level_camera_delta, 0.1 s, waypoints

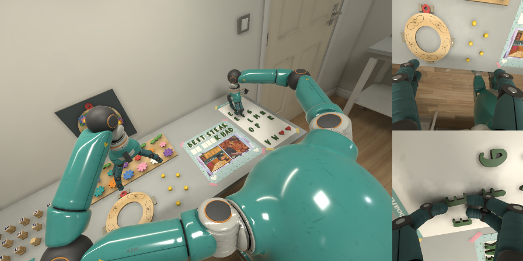R 122 715 865, 1 100 -1, 37 -1 -93, 28, tips 0 -24 129, 12 22 130, -12 20 130. L -274 482 332, 1 100 0, 83 -1 56, 126, tips 0 75 145, 12 -74 147, -12 -74 147. Base. Camera 717, -12 69 71, 99 17 0

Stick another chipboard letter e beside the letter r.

R492490488501501499498t500501500i500498499m500499500 L500501500500500501500 B500500500
